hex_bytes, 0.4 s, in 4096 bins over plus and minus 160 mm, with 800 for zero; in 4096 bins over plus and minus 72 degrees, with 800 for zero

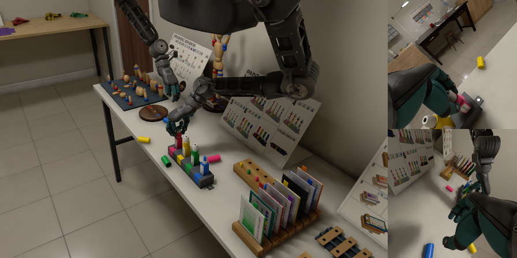R -93 624 1236, 0 100 0, 46 0 -89, 40, tips 15 19 124, 24 74 125, 6 75 125, -10 40 66. L -57 670 1009, 0 100 0, 97 0 26, 18, tips 16 -29 124, 24 -62 125, 6 -62 125, -10 -40 61. Base. Camera 1585, 1 54 84, 100 -1 0

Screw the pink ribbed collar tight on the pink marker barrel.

80080080080080080093C8008008008008008008008008008008008007FA7F68058067FBCE2F868008008008008008008008008008007F37D0800800800
